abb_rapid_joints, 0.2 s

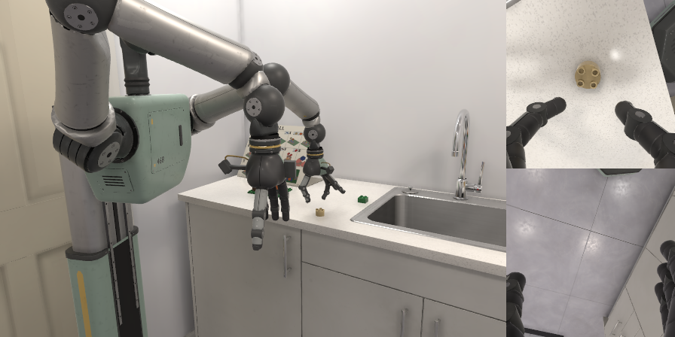R joints -32 144 40 120 -59 33 73, 462 -232 198, 0 0 -100, 0 100 0, 126, tips 0 -75 145, 23 74 147, 0 74 147, -23 74 147. L joints 112 -19 116 109 65 13 -140, 486 406 67, 2 2 -100, -79 -62 -3, 48, tips 0 34 145, 23 -101 131, 0 -32 147, -23 -103 129. Torso joints 760. Base. Camera 633 -903 468, -27 94 -22, 96 27 -3
T_ROB_R: MoveAbsJ [-32.5,144.4,40.2,120.2,-59.5,33.0,73.4], vmax, fine, tool0;
T_ROB_R: g_MoveTo 126.1;
T_ROB_R: Set_thumb [0.0,-75.3,145.1];
T_ROB_R: Set_index [23.0,73.6,146.7];
T_ROB_R: Set_middle [0.0,73.6,146.7];
T_ROB_R: Set_ring [-23.0,73.6,146.7];
T_ROB_L: MoveAbsJ [112.3,-19.2,116.3,108.5,64.6,12.8,-139.6], vmax, fine, tool0;
T_ROB_L: g_MoveTo 47.8;
T_ROB_L: Set_thumb [0.0,33.6,144.9];
T_ROB_L: Set_index [23.0,-100.6,131.0];
T_ROB_L: Set_middle [0.0,-31.9,146.6];
T_ROB_L: Set_ring [-23.0,-102.5,129.1];
Set_torso [759.6];
Set_base [0.0,0.0,0.0];

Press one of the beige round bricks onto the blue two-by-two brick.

T_ROB_R: MoveAbsJ [-32.4,144.4,40.3,120.3,-59.5,33.0,73.5], vmax, fine, tool0;
T_ROB_L: MoveAbsJ [111.0,-19.9,117.5,107.6,64.2,11.0,-139.2], vmax, fine, tool0;
T_ROB_L: g_MoveTo 48.0;
T_ROB_L: Set_thumb [0.0,34.1,144.7];
T_ROB_L: Set_index [23.0,-103.0,128.7];
T_ROB_L: Set_middle [0.0,-32.4,146.5];
T_ROB_L: Set_ring [-23.0,-102.3,129.5];
Set_base [-0.1,0.0,0.0];
